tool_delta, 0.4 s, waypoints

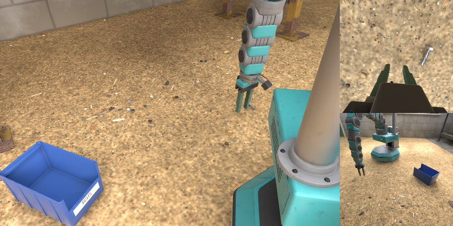R 260 633 861, -3 100 6, 85 0 52, 32. Camera 680, -3 60 80, 100 5 0

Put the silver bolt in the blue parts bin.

R527572509499500523500
